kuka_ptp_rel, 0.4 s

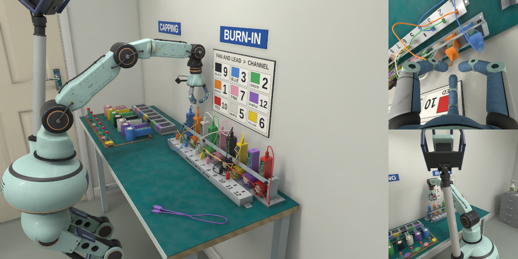R joints 1 37 50 -3 82 -31, 612 -18 236, 0 -5 -100, 86 50 -2, 22, tips 0 -19 133, 17 10 133, -16 9 133. Torso joints 208. Base. Camera -121 -1330 683, 45 82 -37, 88 -48 -1

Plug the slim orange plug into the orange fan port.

PTP_REL {A1 0.24, A2 0.74, A3 1.71, A4 0.02, A5 -2.46, A6 -0.13}
GRIP(16.1)
SET_thumb({thumb_x 0.0, thumb_y 2.0, thumb_z -1.0})
SET_index({index_x -2.4, index_y -1.3, index_z -1.6})
SET_middle({middle_x 2.7, middle_y -0.9, middle_z -1.4})
